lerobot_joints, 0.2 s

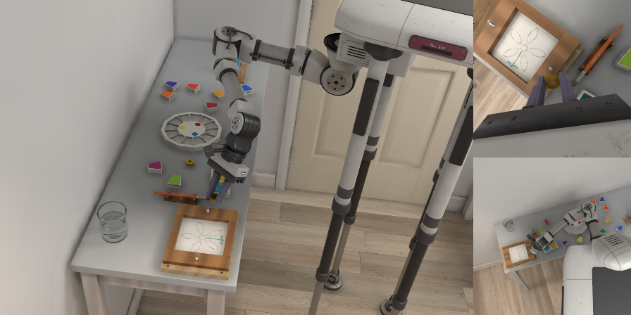R joints -7 97 -98 125 -114 68 70, 421 460 74, 17 43 -89, 93 -36 0, 27. Torso joints 666. Base. Camera -74 1442 1099, 32 -71 -63, -89 -44 5
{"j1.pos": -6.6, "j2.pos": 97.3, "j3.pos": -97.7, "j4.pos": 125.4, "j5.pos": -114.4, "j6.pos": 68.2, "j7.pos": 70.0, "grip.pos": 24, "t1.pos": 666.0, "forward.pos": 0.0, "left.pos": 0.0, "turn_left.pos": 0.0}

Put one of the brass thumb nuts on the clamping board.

{"j1.pos": -7.6, "j2.pos": 97.1, "j3.pos": -97.8, "j4.pos": 123.3, "j5.pos": -114.2, "j6.pos": 67.9, "j7.pos": 68.9, "grip.pos": 0, "t1.pos": 666.0, "forward.pos": 0.0, "left.pos": -0.2, "turn_left.pos": 0.0}
